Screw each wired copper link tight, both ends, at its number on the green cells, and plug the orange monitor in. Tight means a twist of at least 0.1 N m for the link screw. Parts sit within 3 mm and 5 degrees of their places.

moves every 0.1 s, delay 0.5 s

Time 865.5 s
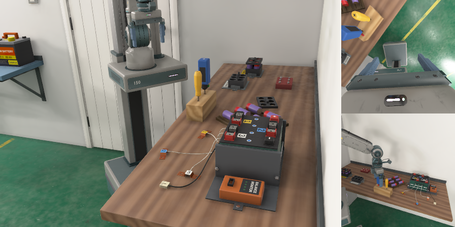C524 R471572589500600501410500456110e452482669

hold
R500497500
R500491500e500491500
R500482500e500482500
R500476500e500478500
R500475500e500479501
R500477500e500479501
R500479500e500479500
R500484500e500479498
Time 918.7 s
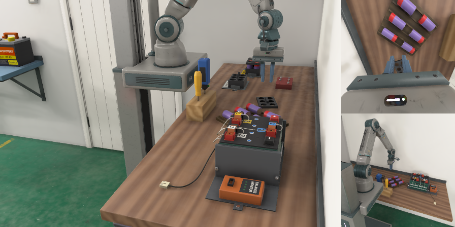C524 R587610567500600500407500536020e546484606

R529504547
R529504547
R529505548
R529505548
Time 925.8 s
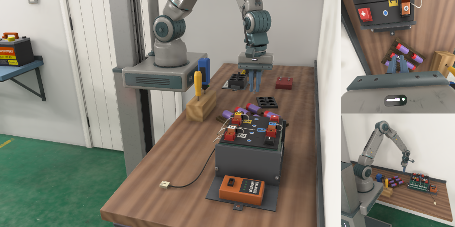C524 R562604521500600501407500536009e538487581

R482507470
R489511480
R494512489
R498509496
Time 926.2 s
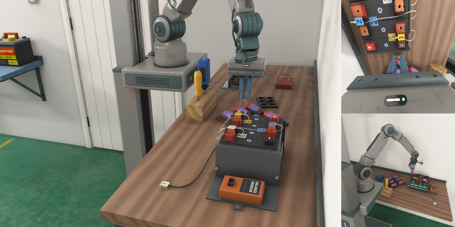C524 R550603501500600501407500535009e534493568

R499506499
R500504500
hold
R500501501
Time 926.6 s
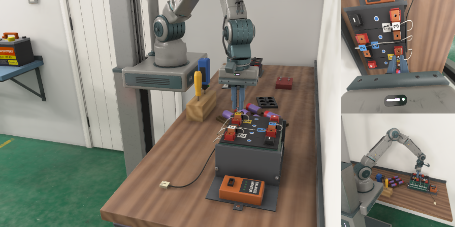C524 R544606490500600501407500536009e532498562

hold
hold
hold
hold
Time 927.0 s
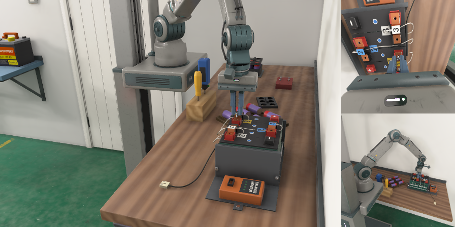C524 R543610489501600500407500536009e533500560

R499501500
R499503501
R499505501
R500505501
R500505500
R500505500
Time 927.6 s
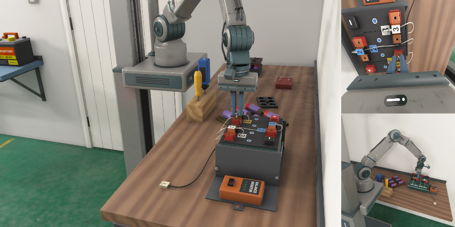C524 R543610489500600500407500536009e533500560

R500505500
hold
R500502500
hold
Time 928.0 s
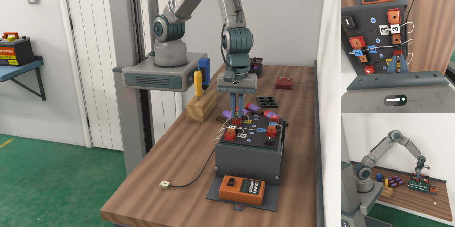C524 R543612489500600500407500536009e533500559

hold
R500501501500500501511
hold
hold
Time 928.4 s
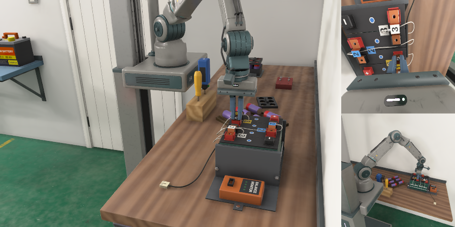C524 R543613489501600500407500536009e533501559

hold
hold
hold
hold
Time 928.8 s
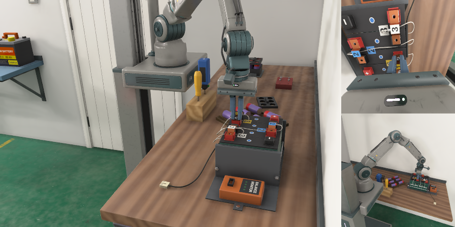C524 R543614489500600500407500536020e534501559

hold
R500498500
R500495500
R500490500
R500486500
R502485505
R507487513
R512491523
R517494532
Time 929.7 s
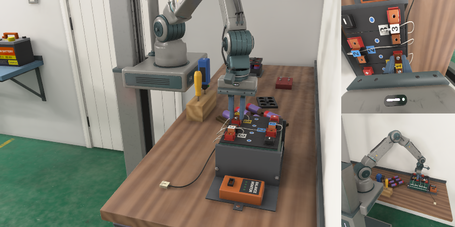C524 R543613489500600500407500536020e533501559

R520498540
R523501546
R525503549
R525503549
